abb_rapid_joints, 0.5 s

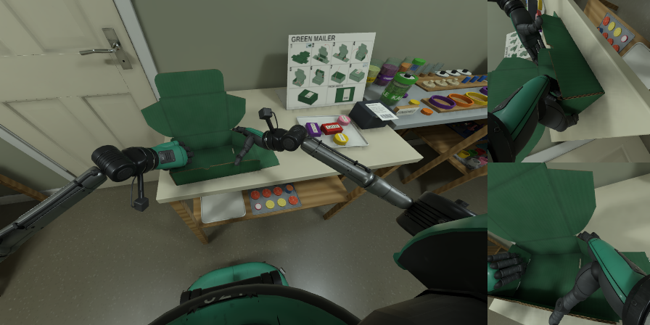R joints 33 46 -41 108 58 -40 65, 517 -57 55, -5 81 -59, 99 -6 -16, 96, tips 15 -37 106, 21 132 106, 4 130 108, -12 131 104, -31 125 83. L joints 34 51 -45 118 44 -49 -40, 510 128 32, 60 15 -79, -18 98 5, 30, tips 15 -24 124, 21 -69 126, 4 -70 125, -13 -66 121, -27 -66 109. Torso joints 233. Base. Head -11 45. Camera 136 -16 476, 59 -14 -79, -19 -98 3
T_ROB_R: MoveAbsJ [32.7,45.8,-41.0,108.3,58.2,-40.3,64.5], vmax, fine, tool0;
T_ROB_R: g_MoveTo 96.0;
T_ROB_R: Set_thumb [15.5,-36.7,105.7];
T_ROB_R: Set_index [20.8,131.7,105.6];
T_ROB_R: Set_middle [3.9,130.2,108.5];
T_ROB_R: Set_ring [-12.0,131.1,104.4];
T_ROB_R: Set_little [-31.0,125.1,83.3];
T_ROB_L: MoveAbsJ [34.2,51.4,-44.8,118.2,43.6,-48.6,-40.2], vmax, fine, tool0;
T_ROB_L: g_MoveTo 30.2;
T_ROB_L: Set_thumb [15.2,-24.4,124.3];
T_ROB_L: Set_index [20.7,-69.5,125.8];
T_ROB_L: Set_middle [4.2,-69.6,125.0];
T_ROB_L: Set_ring [-12.5,-65.6,121.5];
T_ROB_L: Set_little [-27.0,-66.4,109.4];
Set_torso [233.0];
Set_base [0.0,0.0,0.0];
Set_head [-11.1,44.9];

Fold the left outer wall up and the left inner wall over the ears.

T_ROB_R: MoveAbsJ [32.8,45.6,-42.0,107.3,60.4,-38.9,60.6], vmax, fine, tool0;
T_ROB_R: Set_thumb [5.2,-32.1,108.2];
T_ROB_R: Set_index [21.8,127.3,108.6];
T_ROB_R: Set_middle [4.0,130.3,108.4];
T_ROB_R: Set_ring [-12.8,131.0,105.0];
T_ROB_R: Set_little [-31.1,125.4,83.5];
T_ROB_L: MoveAbsJ [34.3,51.1,-44.8,118.0,43.1,-48.9,-40.0], vmax, fine, tool0;
T_ROB_L: g_MoveTo 28.8;
T_ROB_L: Set_thumb [15.3,-24.9,124.3];
T_ROB_L: Set_index [20.7,-67.7,125.3];
T_ROB_L: Set_middle [4.2,-69.7,124.9];
T_ROB_L: Set_ring [-12.5,-65.4,121.4];
T_ROB_L: Set_little [-27.1,-66.2,109.4];
